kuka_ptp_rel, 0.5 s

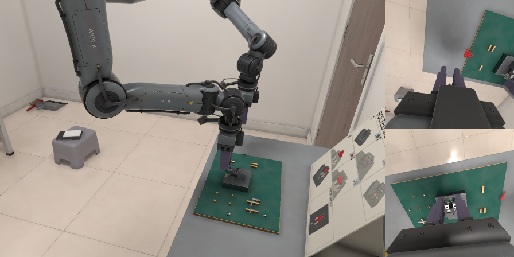R joints -4 -1 -40 86 29 -83 14, 329 -28 77, 0 0 -100, 5 100 0, 30. L joints 43 41 -80 96 -69 -36 135, 361 202 122, 0 0 -100, 0 -100 0, 20. Torso joints 653. Base. Camera 380 -804 629, -18 85 -49, 97 22 3

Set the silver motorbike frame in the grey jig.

R: PTP_REL {A1 -0.09, A2 -0.55, A3 0.78, A4 -1.92, A5 -0.65, A6 3.37, A7 -0.05}
R: GRIP(0.0)
